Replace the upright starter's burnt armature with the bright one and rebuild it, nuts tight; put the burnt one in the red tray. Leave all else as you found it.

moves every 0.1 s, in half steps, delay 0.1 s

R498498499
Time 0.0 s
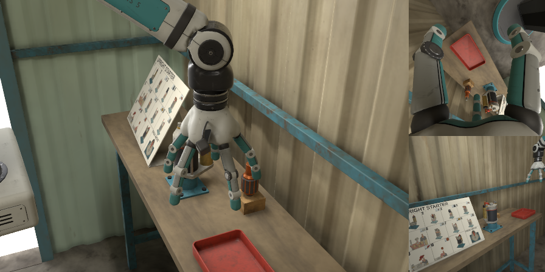C527 R504604422500600500453500588158t500410647i585472647m553573647r447573647l415472647e414494424

R498494499
R498482499e500484500
R498466499e500466500
R498452499e498456499
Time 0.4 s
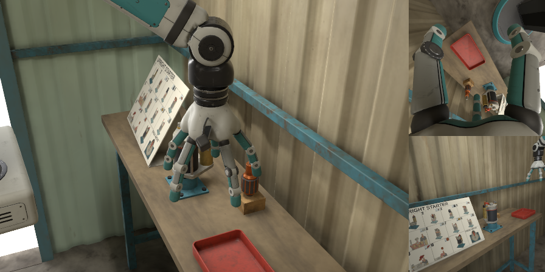C527 R504601422500600500453500588158t500410647i585472647m553573647r447573647l415472647e413493424

R497448498e496456500
R497450498e497458501
R498456499e500460500
R498462499e503460499
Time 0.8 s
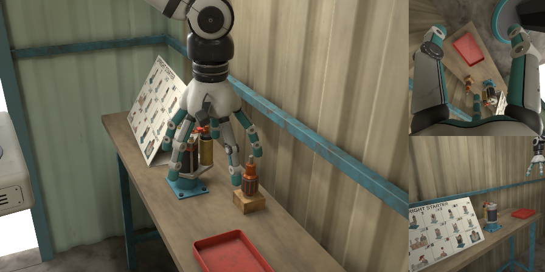C527 R504590422500600500453500588158t500410647i585472647m553573647r447573647l415472647e413483424

R498460499e500460500
R498460499e500460500
R498464499e503460499
R498478499e507466500
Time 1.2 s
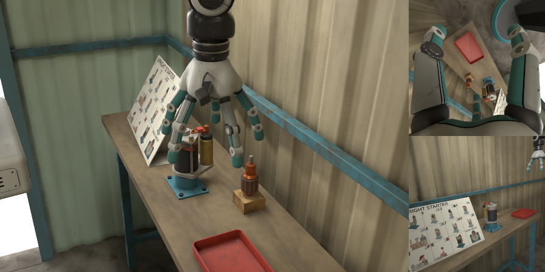C527 R504581422500600500453500588158t500410647i585472647m553573647r447573647l415472647e413475424

hold
hold
hold
hold
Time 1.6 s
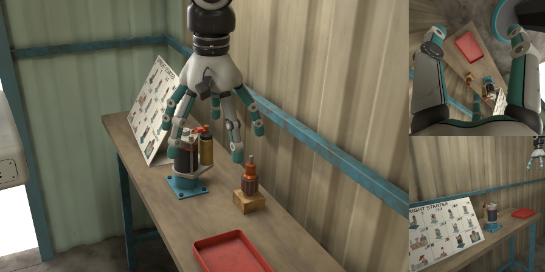C527 R504580422500600500453500588158t500410647i585472647m553573647r447573647l415472647e414470424

hold
R494502529500528500500t500503500i497501500m498498500r502498500l503501500
R487510563500556500500t500506500i494502500m496495500r504495500l506502500
R483516593500562500500t500509500i492503500m495493500r505493500l508503500
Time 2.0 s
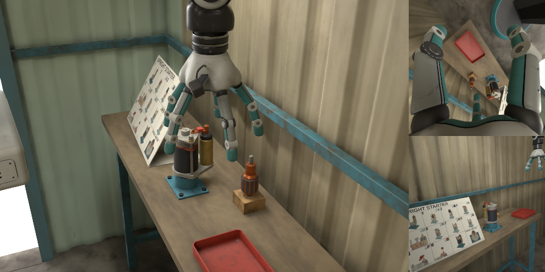C527 R503581426500600500466500594158t500412647i584473647m552571647r448571647l416473647e414470424

R479520609501562498500t500510500i491503500m494492500r506492500l509503500
R478522616500562500500t500509500i490503500m494492500r506492500l510503500
R479522614500560500500t500507500i490503500m494491500r506491500l510503500
R482522613503560499500t500505500i490503500m494491500r506491500l510503500
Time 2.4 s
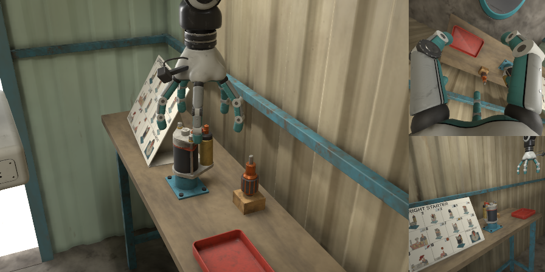C527 R499585450500600499513501599136t500424647i572477647m544561647r456561647l428477647e414471430

R480522612503560499500t500505500i490503500m494491500r506491500l510503500
R480522612503560499500t500506500i490504500m494491500r506491500l510503500
R479524614503560499500t500507500i490504500m494491500r506491500l510504500
R479524614502560501500t500508500i489504500m493491500r507491500l511504500
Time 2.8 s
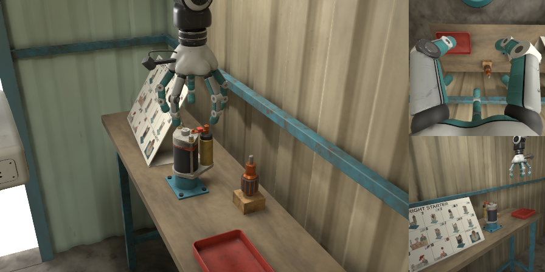C527 R495591476500600499555500583114t500431647i560481647m537551647r463551647l440480647e417473438

R480526612502560501500t500509500i489503500m493491500r507491500l511504500
R480526612503560499500t500509500i489503500m493491500r507491500l511503500
R480526612503560499500t500509500i489503500m493491500r507491500l511503500
R481526611503560499500t500508500i489504500m493490500r507490500l511504500
